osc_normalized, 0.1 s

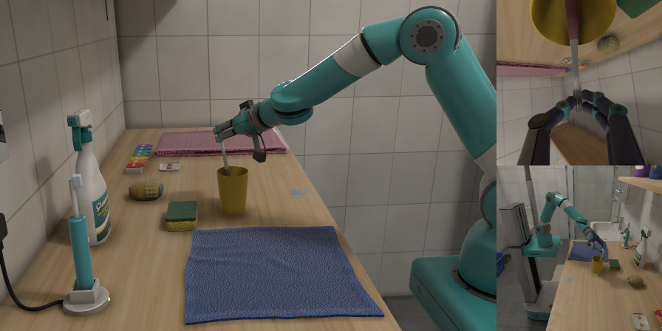R 521 -363 179, 56 -70 -45, 80 60 6, 5, tips 0 -10 122, 10 9 123, -10 9 123. Camera 550 626 443, -8 -94 -32, -100 9 0

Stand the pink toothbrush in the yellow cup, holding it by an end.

[0.001, -0.001, -0.005, 0.000, 0.000, 0.000, 1.00, 0.000, 0.000, 0.000, 0.000, 0.000, 0.000, 0.000, 0.000, 0.000]
